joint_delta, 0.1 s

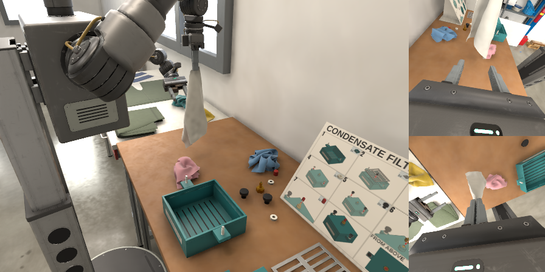R joints 132 -3 -113 98 -58 38 35, 456 12 1212, 0 0 -100, -36 -93 0, 2. L joints 78 54 -102 91 -31 48 42, 498 212 1022, -16 -89 -42, -98 18 0, 56. Torso joints 831. Base. Camera -50 -816 1454, 48 73 -48, 83 -55 0

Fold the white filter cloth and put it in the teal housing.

R513497485507526506445503 L501500500501500500501500 B500500500
